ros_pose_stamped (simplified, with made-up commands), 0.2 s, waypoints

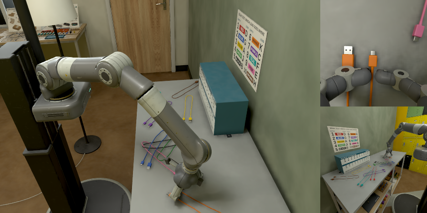R 574 -333 7, -19 18 -97, 62 78 3, 5, tips 0 -16 157, 30 121 161, 0 12 159, -30 120 161. Base. Camera 510 -1015 893, 0 83 -55, 100 -4 -5
pose: {position: {x: 0.5738, y: -0.3333, z: 0.0072}, orientation: {x: -0.323, y: -0.937, z: -0.055, w: 0.118}}
gripper: {position: 0.0046}
thumb: {thumb_x: 0.0000, thumb_y: -0.0158, thumb_z: 0.1572}
index: {index_x: 0.0303, index_y: 0.1207, index_z: 0.1605}
middle: {middle_x: 0.0000, middle_y: 0.0120, middle_z: 0.1588}
ring: {ring_x: -0.0303, ring_y: 0.1203, ring_z: 0.1608}
base: {forward: 0.0000, left: 0.0000, turn_left: 0.000}

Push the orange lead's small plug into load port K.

pose: {position: {x: 0.5732, y: -0.3327, z: 0.0033}, orientation: {x: -0.324, y: -0.937, z: -0.053, w: 0.120}}
gripper: {position: 0.0078}
thumb: {thumb_x: 0.0000, thumb_y: -0.0167, thumb_z: 0.1577}
index: {index_x: 0.0303, index_y: 0.1250, index_z: 0.1563}
middle: {middle_x: 0.0000, middle_y: 0.0144, middle_z: 0.1597}
ring: {ring_x: -0.0303, ring_y: 0.1253, ring_z: 0.1568}
